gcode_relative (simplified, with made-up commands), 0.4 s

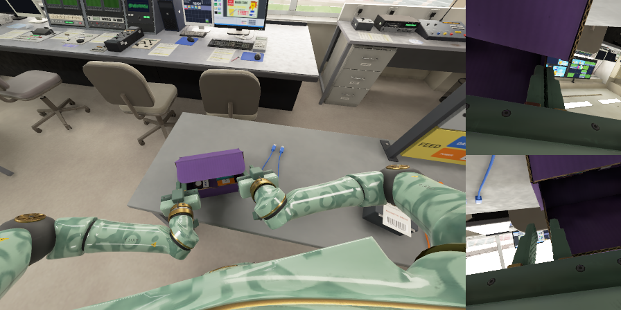R 414 -126 141, 85 4 -53, -6 100 -1, 20. L 441 105 113, 98 2 -18, -2 100 -2, 2. Base. Head -11 53. Camera 125 -14 627, 59 -12 -80, -20 -98 0

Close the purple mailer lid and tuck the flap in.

T1 G91 G1 X9.5 Y-35.4 Z5.7 A-4.7 B8.7 C12.0 S19.8
T2 G91 G1 X0.0 Y0.0 Z0.0 A0.0 B0.0 C0.0 S0.0
